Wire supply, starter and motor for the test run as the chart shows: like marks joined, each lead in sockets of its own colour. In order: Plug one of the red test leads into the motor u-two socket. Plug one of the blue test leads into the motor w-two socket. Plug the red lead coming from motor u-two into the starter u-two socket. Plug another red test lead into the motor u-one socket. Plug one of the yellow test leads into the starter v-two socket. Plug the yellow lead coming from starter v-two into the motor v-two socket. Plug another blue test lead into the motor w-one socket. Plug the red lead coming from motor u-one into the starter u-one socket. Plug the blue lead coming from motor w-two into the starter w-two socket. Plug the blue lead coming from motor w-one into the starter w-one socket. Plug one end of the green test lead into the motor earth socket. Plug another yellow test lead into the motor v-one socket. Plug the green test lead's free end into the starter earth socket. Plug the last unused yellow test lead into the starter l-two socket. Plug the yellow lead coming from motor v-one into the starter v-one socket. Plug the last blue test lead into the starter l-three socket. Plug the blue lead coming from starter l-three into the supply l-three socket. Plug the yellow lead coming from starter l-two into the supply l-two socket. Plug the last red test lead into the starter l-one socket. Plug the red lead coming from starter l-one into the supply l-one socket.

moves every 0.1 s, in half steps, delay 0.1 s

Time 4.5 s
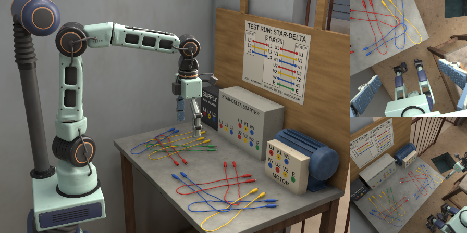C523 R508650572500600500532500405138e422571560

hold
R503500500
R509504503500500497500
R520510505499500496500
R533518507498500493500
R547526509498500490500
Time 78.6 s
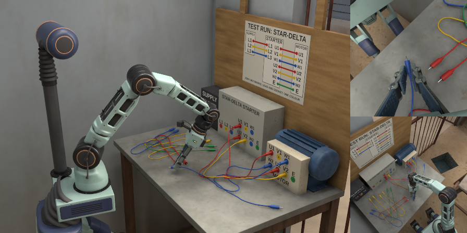C523 R501725654455589506514501599013e462618618

R548448522494564483500
R561458529493568485500
R570464532491570486500
R573472534491568489500
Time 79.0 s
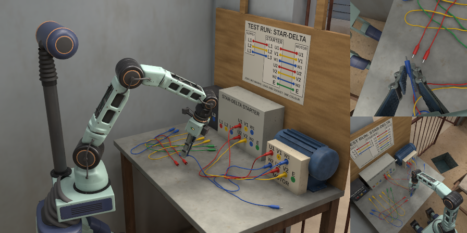C523 R512715659472594519559501581013e455614619

R578478537491568492500
R580486538491568494500
R583492538496568496500
R581498540499568499500
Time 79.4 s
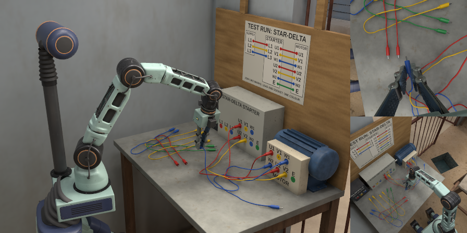C523 R527710666487596523588501547013e457616622

R583502538501568499500
R581506540504570499500
R580508538507570498500
R578514537511570497500
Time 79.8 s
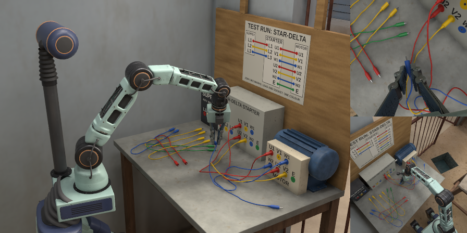C523 R544710675500596526600501497013e465621628

R574520536514568494500
R568524533515572490500
R561526529515570487500
R550528523514566486500
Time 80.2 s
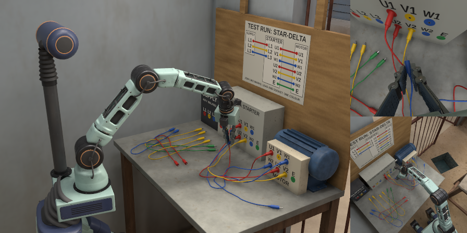C523 R562715683521593531582500442013e468625635

R541530518513560487500
R527524512508546489500
R516518507506530491500
R506510503503516494500
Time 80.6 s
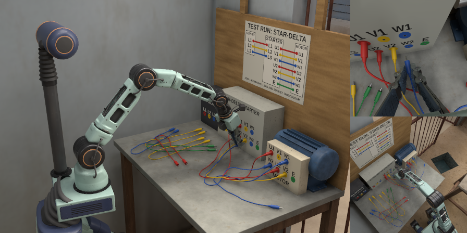C523 R570720687539588527555500417013e466625641

hold
hold
hold
hold
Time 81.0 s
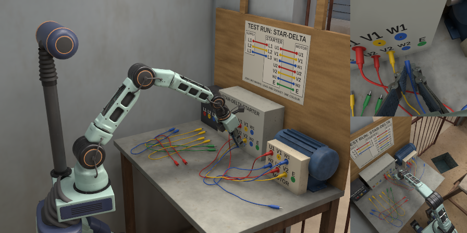C523 R571721687544587525549500413013e465625643

R516500501499498501500
R530500504
R527502507
R517500508
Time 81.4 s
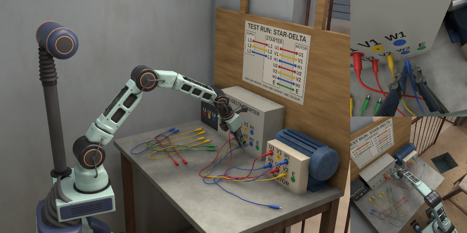C523 R575721688542587524550500413013e468628644

R514498508
R514500508501500499500
R516500510
R519498512503500497500
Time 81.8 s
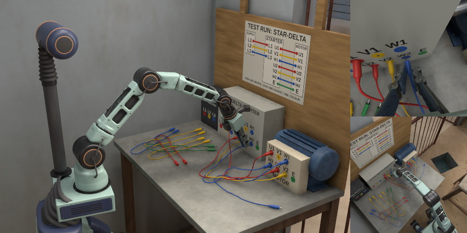C523 R578721689543587525550500413013e471631645

R520498514503500494500
R523496514
hold
hold
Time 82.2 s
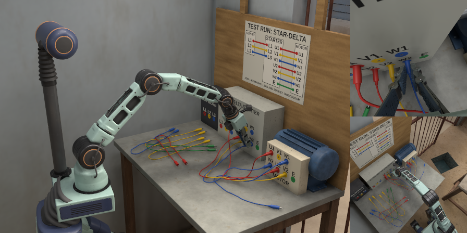C523 R580721690543587524550500413013e472632645

R504498504501500496500
R496500499501500499500
R494500497
hold
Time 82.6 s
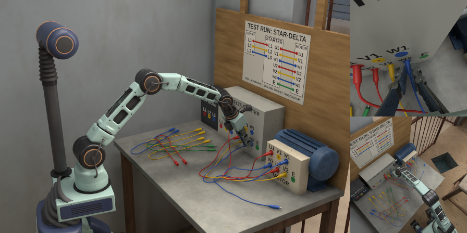C523 R580721690544586525550500413013e471631645

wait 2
R497500500499500501516
R499498499
R494482494
R490462485
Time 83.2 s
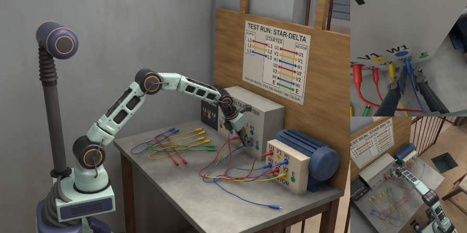C523 R579721690543587525550500413021e471631645

R488442466499506501500
R494432446499512501500
R500434428500518503500
R506444414499522504500
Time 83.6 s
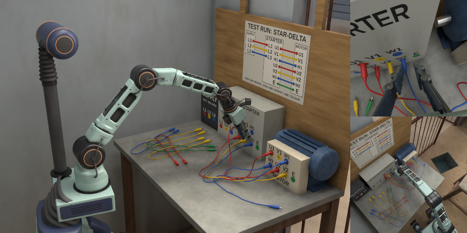C523 R577708681544587522544500410029e465624640

R510456404499522504500e486484483
R511464399499522501500
R513476395499522501500
R514484394499522501500
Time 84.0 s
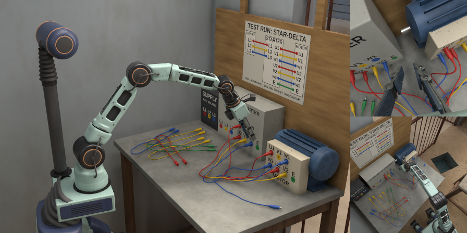C523 R579698660546588514528500404029e462621636

R515492395499520501500
R515498392499520501500
R515504392500520500500
R515512392500522500500
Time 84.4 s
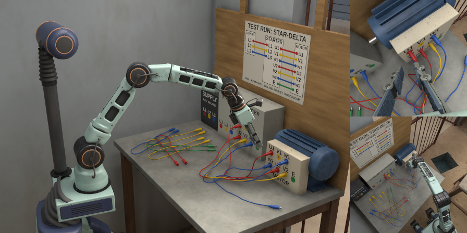C523 R582697637546588506513500401029e464621630

R517518394500522500500
R517526397499522499500
R516534398499522499500
R514540402499522499500
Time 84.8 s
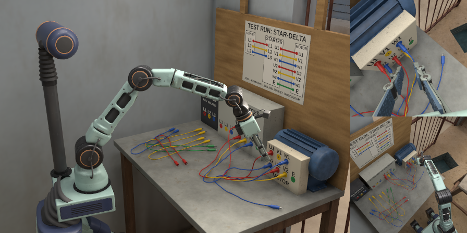C523 R585701616547588500499500400029e467622626

R514550405499524499500
R513560412500526497500
R510566426499526496500
R508566443499522496500
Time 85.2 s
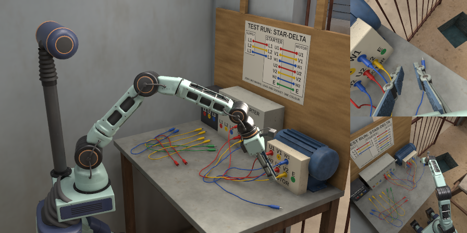C523 R588712596547588491481500402029e473627622

R504556467499518499500
R501540482499514499500
R500520494
hold
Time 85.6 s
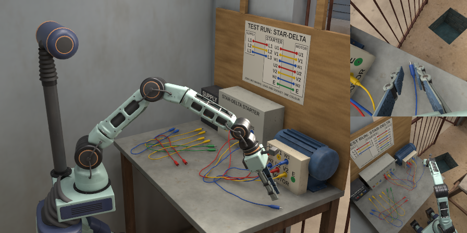C523 R589724587547587484467500406029e478632622

hold
hold
hold
R494518500
R490536499
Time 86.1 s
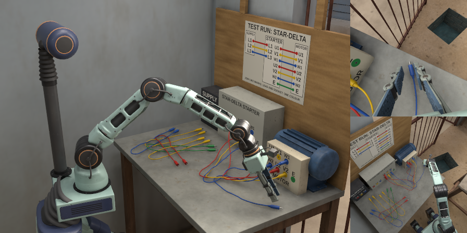C523 R589724587547587484467500406029e478632623

R493540499
R497532500
R497526500500502500500
R500518500
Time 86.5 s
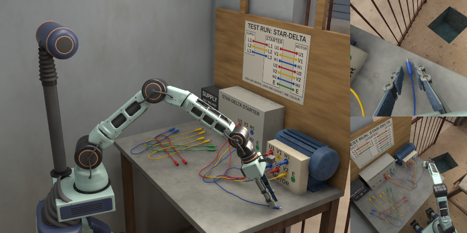C523 R588732587547587484467500406029e480633622

hold
R500502500
R500502500500500500471
hold
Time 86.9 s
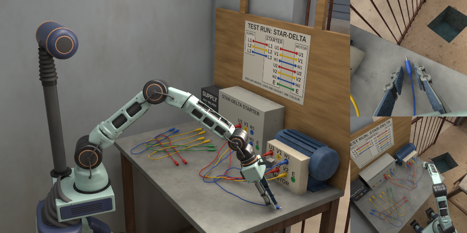C523 R588734587547587483466500406029e480634623

hold
hold
hold
hold
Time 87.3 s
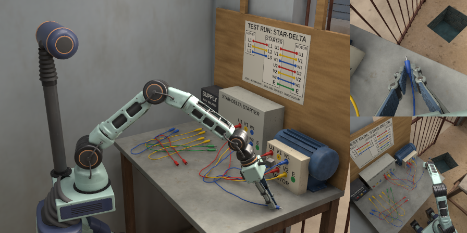C523 R588734587547587483466500406013e480634623

R500496500
R497482506
R493462513500498500500
R483444529500494500500
R475434543500490503500
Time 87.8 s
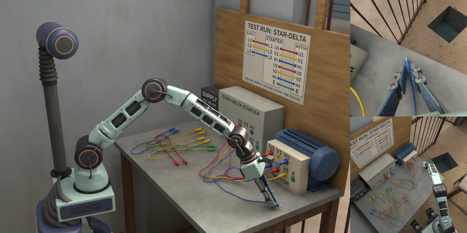C523 R587730588547587483467500406013e478632623

R470432560500486503500
R468436570500482503500
R469444575500480503500e452466518
R469448581501478504500e455470518
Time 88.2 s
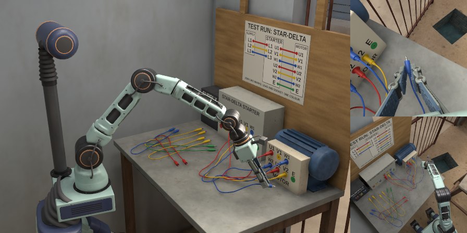C523 R580714602548587489478500402013e465621627

R470454588501478504500e456474513
R472462590500478503500
R476468594500476503500
R476472597501476501500
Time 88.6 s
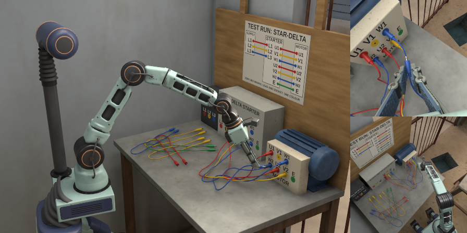C523 R574705621547588497495500400013e457616630

R479478596501478501500
R482484599500478500500
R486492601500476500500
R489496598500476500500
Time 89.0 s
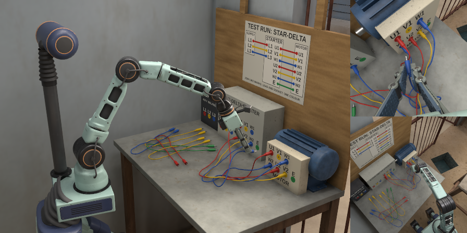C523 R569701642547588505512499401013e453615633

R492498601501476499500
R494502603501476499500
R497510600501476499500
R501514596503476497500
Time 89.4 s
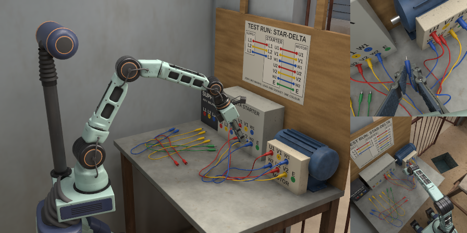C523 R568701665545588514530499405013e454617638

R504516590503476497500
R508516581503478497500
R509516562503482497500
R510514541501488499500
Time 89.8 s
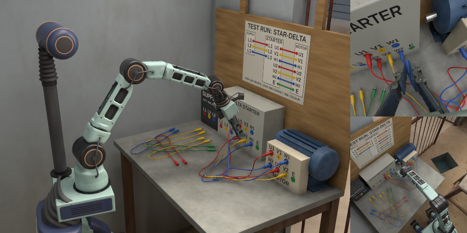C523 R569704682544587521544500410013e458620641

R507506518501494499500
R503502506
hold
hold
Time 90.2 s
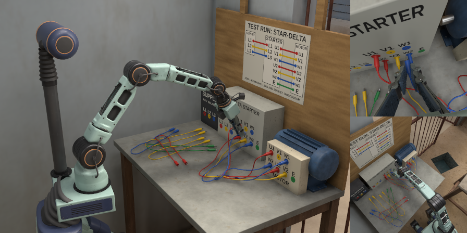C523 R571706687544587524549500413013e461622642

R517500503500498503500
R533500504500496503500
R531502505499496501500
R518500507
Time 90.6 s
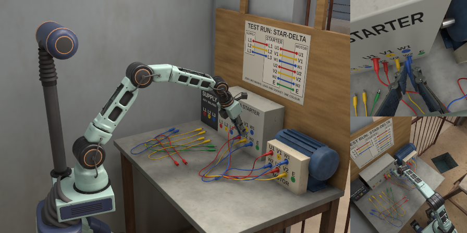C523 R575706688542587525551500414013e466626643

R511500508
R514500508
R517500511501500499500
R520498511503500497500
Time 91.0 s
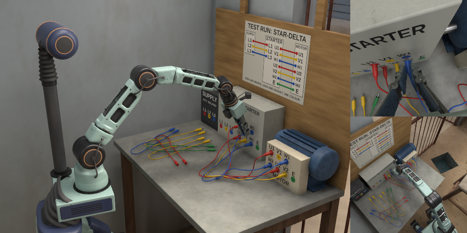C523 R578706689542588525551500414013e468628644

R521496512503500494500
R523496514
R520496514
R513496510
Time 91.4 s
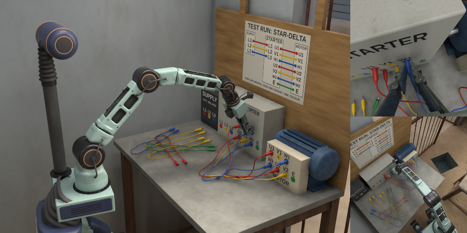C523 R580706690542588525551500414013e470630644

R506498506503500497500
R497500500501500499500
R496500499
R496500499
